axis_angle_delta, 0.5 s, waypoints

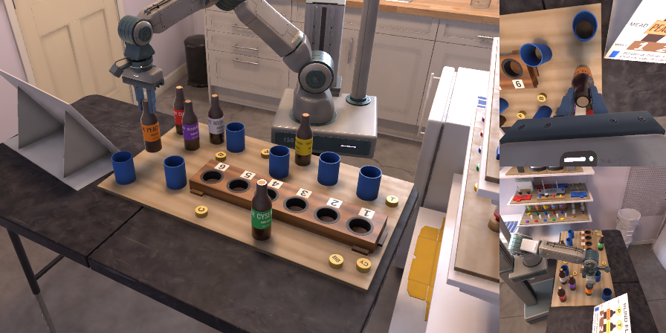R 418 -447 197, 0 0 -100, -29 -96 -1, 27. Base. Camera 1541 107 851, -79 -18 -58, -22 98 -1

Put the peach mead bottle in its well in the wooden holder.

position: 3.4 9.5 5.8; rotation: -0.80 -0.59 0.06 0.3; gripper: 0.1
base: 0.1 0.0 0.0
